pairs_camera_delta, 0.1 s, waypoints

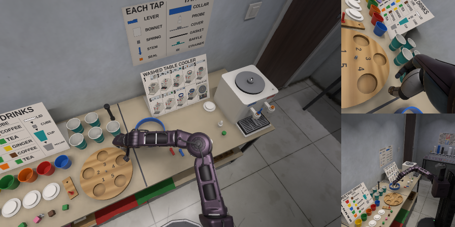R -245 173 896, -4 52 86, -92 -36 17, 12, tips 13 22 104, 13 57 106, 6 36 62, -9 34 56, -18 33 50. Base. Camera 988, 2 -53 -85

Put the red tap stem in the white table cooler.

position x=+2 y=+0 z=+0 rotation rx=+0.0 ry=-0.2 rz=+0.1 grip=-1 thumb thumb_x=+0 thumb_y=+1 thumb_z=+0 index index_x=+0 index_y=-1 index_z=+0 middle middle_x=-1 middle_y=+0 middle_z=-1 ring ring_x=+0 ring_y=+0 ring_z=+0 little little_x=+0 little_y=+0 little_z=+0 | base forward=+9 left=+18 turn_left=+2.0
